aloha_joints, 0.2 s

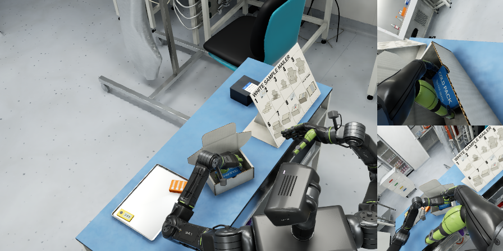R joints 66 32 -18 128 -98 91 -77, 376 -42 365, -17 89 -42, 97 8 -21, 96, tips 15 -12 123, 21 106 124, 4 106 125, -13 107 122, -28 104 102. L joints 41 37 -33 101 63 -75 -37, 525 170 33, 25 10 -96, -36 93 0, 96, tips 15 12 123, 20 -100 125, 4 -100 125, -12 -94 122, -27 -93 108. Torso joints 361. Base. Camera -628 259 1593, 68 3 -73, -7 -99 -11
[0.718, 0.653, -0.580, 1.771, 1.094, -1.315, -0.644, 1.00, 0.015, 0.012, 0.123, 0.020, -0.100, 0.125, 0.004, -0.100, 0.125, -0.012, -0.094, 0.122, -0.027, -0.093, 0.108, 1.148, 0.554, -0.314, 2.228, -1.704, 1.581, -1.350, 1.00, 0.015, -0.012, 0.123, 0.021, 0.106, 0.124, 0.004, 0.106, 0.125, -0.013, 0.107, 0.122, -0.028, 0.104, 0.102, 0.361, 0.000, 0.000, 0.000]

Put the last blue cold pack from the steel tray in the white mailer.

[0.710, 0.652, -0.583, 1.769, 1.088, -1.305, -0.647, 0.85, 0.013, -0.001, 0.126, 0.020, -0.095, 0.126, 0.005, -0.092, 0.125, -0.013, -0.093, 0.122, -0.028, -0.095, 0.108, 1.147, 0.554, -0.314, 2.228, -1.704, 1.581, -1.350, 1.00, 0.015, -0.012, 0.123, 0.021, 0.106, 0.124, 0.004, 0.106, 0.125, -0.013, 0.107, 0.122, -0.028, 0.104, 0.102, 0.361, 0.000, 0.000, 0.000]
